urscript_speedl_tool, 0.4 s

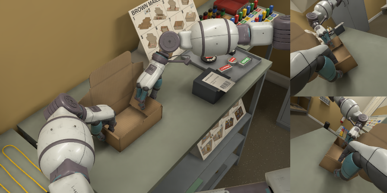R 3 903 946, -11 99 -13, -66 -17 -73, 13, tips 22 35 153, 23 82 154, 9 54 86. L -143 914 797, 7 99 9, -68 11 -72, 0, tips 22 -42 153, 26 -66 152, 9 -57 77. Base. Camera 952, 0 68 74, 100 0 0

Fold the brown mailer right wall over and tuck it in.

speedl(in_tool([0.000, -0.007, 0.054, -0.27, 0.00, 0.00]), a=5) # right
rq_move(252) # right
set_thumb([0.000, 0.011, -0.003]) # right
set_index([0.002, -0.012, -0.003]) # right
set_middle([0.000, -0.001, -0.003]) # right
speedl(in_tool([0.000, 0.000, 0.000, 0.00, 0.00, 0.00]), a=5) # left
rq_move(255) # left
set_thumb([0.000, 0.000, 0.000]) # left
set_index([0.000, 0.000, 0.000]) # left
set_middle([0.000, 0.000, 0.000]) # left
set_base([0.000, 0.000, 0.000])
